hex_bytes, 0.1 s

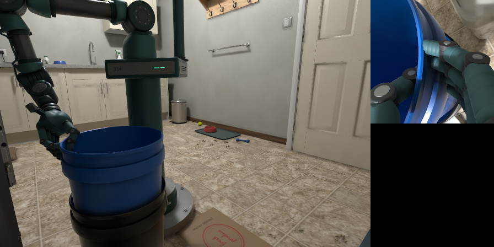R -373 207 597, 54 63 -56, -84 48 -27, 5, tips 0 -12 143, 35 -4 141, 12 4 145, -12 20 146, -35 26 147. Camera 724, 0 22 98, 100 2 0

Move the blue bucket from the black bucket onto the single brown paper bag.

82E7D17C9800800800FFF800800800800800800800800800800800800800800800
